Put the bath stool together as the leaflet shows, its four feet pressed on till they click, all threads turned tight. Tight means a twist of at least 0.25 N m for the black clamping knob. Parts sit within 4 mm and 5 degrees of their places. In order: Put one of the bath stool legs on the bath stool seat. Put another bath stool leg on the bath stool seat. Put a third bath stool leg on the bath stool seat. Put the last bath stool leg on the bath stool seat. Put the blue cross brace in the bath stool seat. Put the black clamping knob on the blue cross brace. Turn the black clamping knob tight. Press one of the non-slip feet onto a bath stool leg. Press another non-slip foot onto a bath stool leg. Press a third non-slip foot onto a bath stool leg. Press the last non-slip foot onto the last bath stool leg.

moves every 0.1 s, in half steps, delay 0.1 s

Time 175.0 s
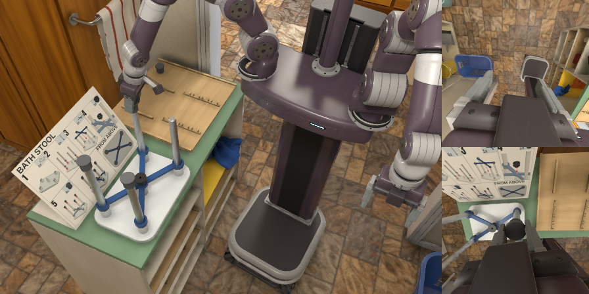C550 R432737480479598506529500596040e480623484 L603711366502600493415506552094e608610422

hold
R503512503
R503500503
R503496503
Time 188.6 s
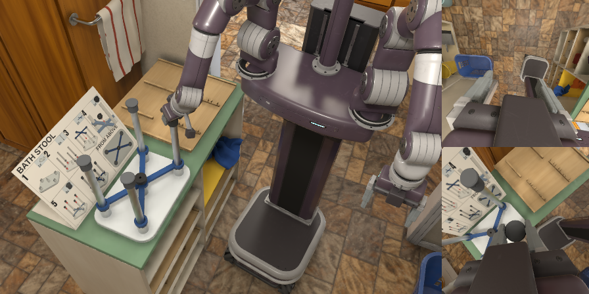C550 R465737466470585543583501556041e505627466 L603712366502600493415506552094e608611423

hold
R499514507
R499504507
R500498506
R500496506
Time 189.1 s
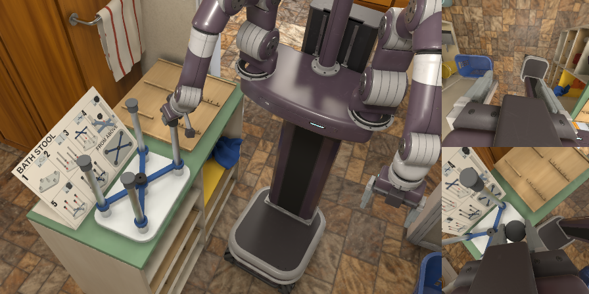C550 R465737466471586542583501556040e505627467 L603712365503600493415506552094e608611423

hold
hold
hold
R502498504501502498516
hold
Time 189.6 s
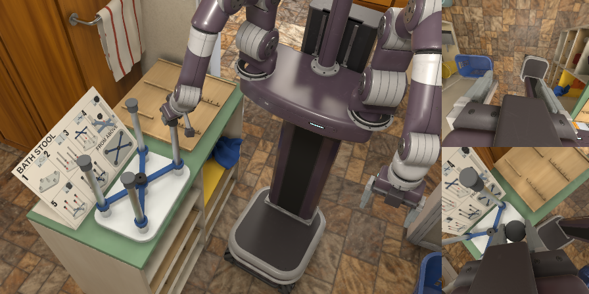C550 R465737467471586542583501556040e506627467 L602711365503600493415506552094e608611423

hold
R502500501
hold
hold
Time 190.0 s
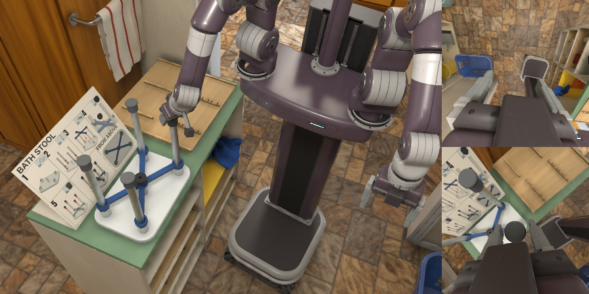C550 R465736467472586543583500555056e505627467 L602711366503600493415506552094e608611423

hold
hold
R502488501
R504474501
R509456505
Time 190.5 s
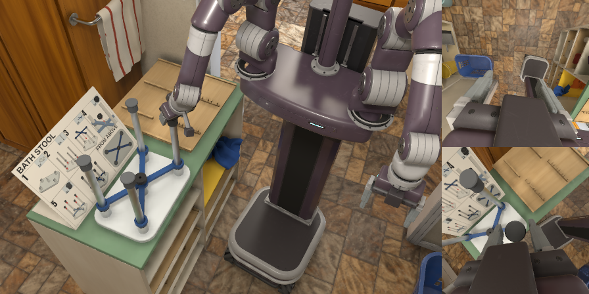C550 R465735467472586543583500555056e505626467 L602711365503600493415506552094e608611423

R513442516500498500538
R521440549
R528444582
R530450594
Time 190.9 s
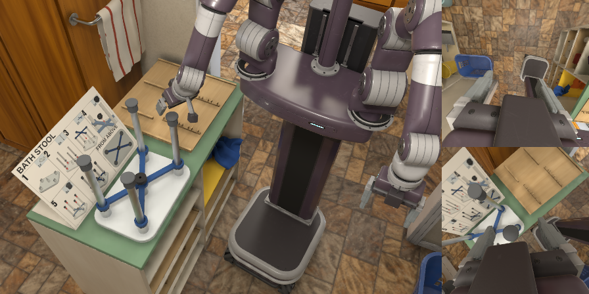C550 R468724473471586542583500556094e512619475 L602712365503600493415506552094e608611423

R527456586
R519468564
R513480540
R506492518503502500500
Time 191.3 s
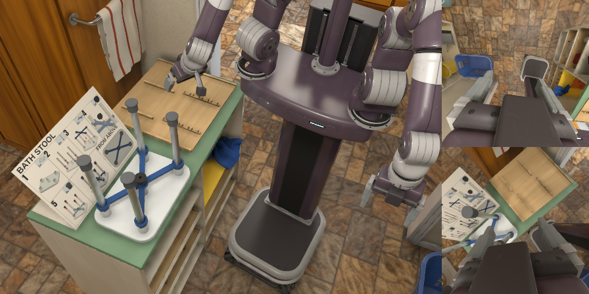C550 R473716488471586541583500556094e521610487 L603711366502600493415506552094e608611423

hold
hold
hold
hold
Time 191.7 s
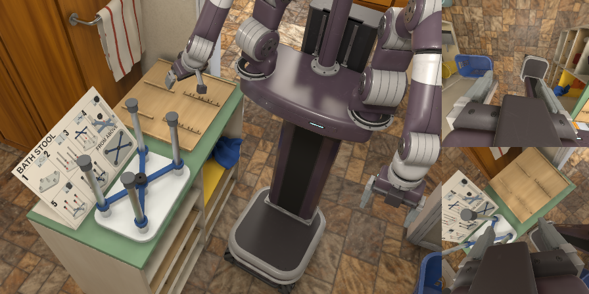C550 R474716489472586543583500556094e522609488 L603711366503600493415506552094e608611423

hold
hold
hold
hold
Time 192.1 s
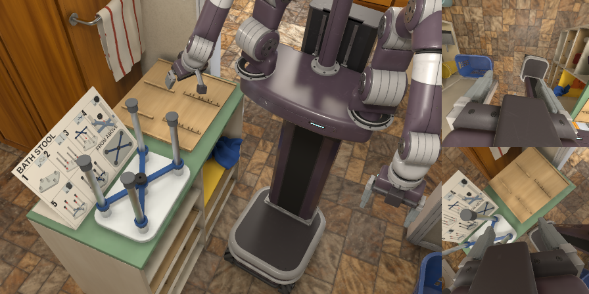C550 R474716489472586543583500556094e522609488 L603711366503600493415506552094e608611423

hold
hold
hold
hold
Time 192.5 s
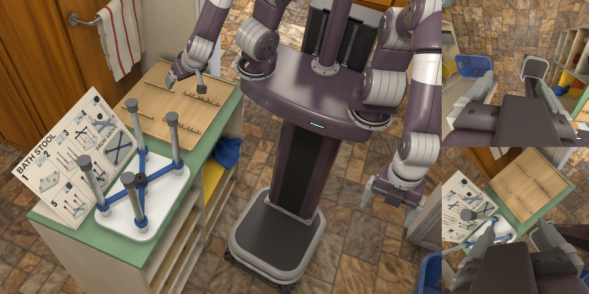C550 R474716489472586543583500556094e522609488 L603711366503600493415506552094e608611423

done
